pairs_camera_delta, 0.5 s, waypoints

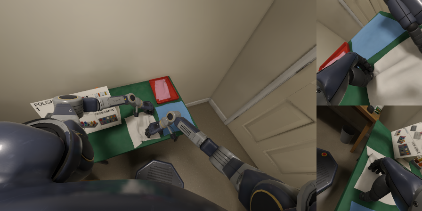R -24 209 751, -3 56 83, -98 17 -14, 75, tips 15 2 124, 21 92 126, 4 92 126, -13 92 122, -27 94 108. L -71 64 847, 1 55 83, -97 19 -12, 0, tips 17 -45 121, 21 -59 125, 4 -55 124, -12 -53 122, -27 -54 109. Base. Head 12 56. Camera 755, 0 -56 -83

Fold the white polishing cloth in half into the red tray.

R: position x=-3 y=+2 z=+2 rotation rx=-0.1 ry=-0.2 rz=+0.0 grip=-39 thumb thumb_x=+1 thumb_y=+32 thumb_z=-3 index index_x=+0 index_y=-16 index_z=-1 middle middle_x=+0 middle_y=-9 middle_z=-1 ring ring_x=+0 ring_y=-6 ring_z=+0 little little_x=+0 little_y=-5 little_z=+2 | L: position x=+0 y=+0 z=+1 thumb thumb_x=+1 thumb_y=-11 thumb_z=-4 index index_x=-1 index_y=+12 index_z=-4 middle middle_x=+1 middle_y=+3 middle_z=-1 ring ring_x=+0 ring_y=+0 ring_z=+0 little little_x=+0 little_y=+0 little_z=+0 | base forward=+0 left=+0 turn_left=+0.0
